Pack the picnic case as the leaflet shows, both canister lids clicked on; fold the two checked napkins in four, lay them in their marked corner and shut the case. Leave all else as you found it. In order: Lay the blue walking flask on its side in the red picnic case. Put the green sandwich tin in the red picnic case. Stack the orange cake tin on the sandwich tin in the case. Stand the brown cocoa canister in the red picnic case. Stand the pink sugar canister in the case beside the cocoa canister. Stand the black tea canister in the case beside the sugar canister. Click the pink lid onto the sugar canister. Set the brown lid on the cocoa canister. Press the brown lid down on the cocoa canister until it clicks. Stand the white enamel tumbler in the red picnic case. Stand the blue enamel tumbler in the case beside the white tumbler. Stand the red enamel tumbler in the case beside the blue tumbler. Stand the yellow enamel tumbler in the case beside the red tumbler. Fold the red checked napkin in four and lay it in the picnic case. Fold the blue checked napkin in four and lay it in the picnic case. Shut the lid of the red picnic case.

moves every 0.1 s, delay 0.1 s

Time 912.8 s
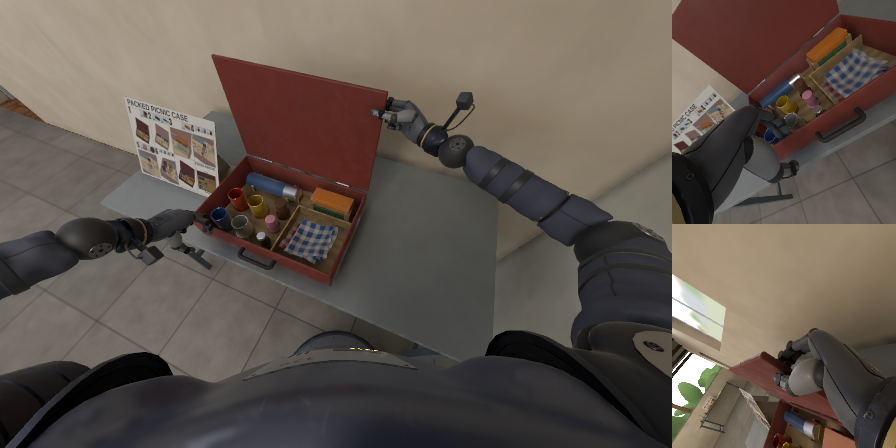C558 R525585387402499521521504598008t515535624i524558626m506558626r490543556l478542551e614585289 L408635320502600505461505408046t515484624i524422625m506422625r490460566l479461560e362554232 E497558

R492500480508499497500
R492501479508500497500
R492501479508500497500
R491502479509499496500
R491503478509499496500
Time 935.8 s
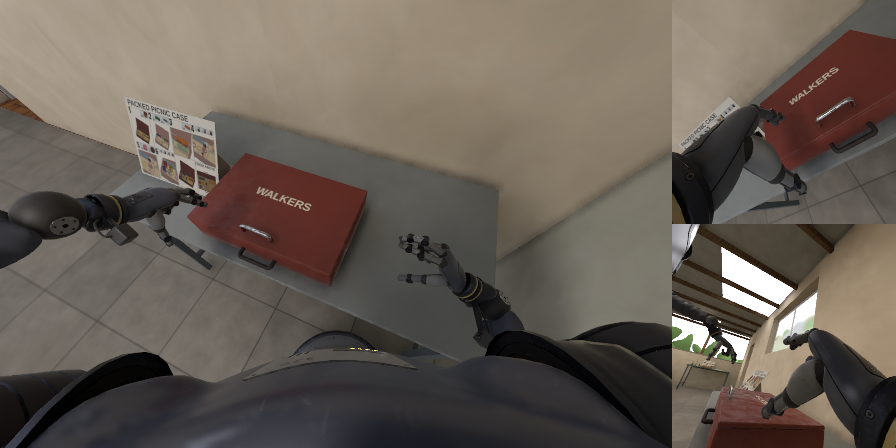C558 R539621299408524530486407534096t515488623i524606624m506606625r490540566l479539560e591617204 L407619324504600509462509408096t515512623i524394624m507394625r490459566l478461560e362553228 E497558

hold
hold
hold
hold
hold
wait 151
done
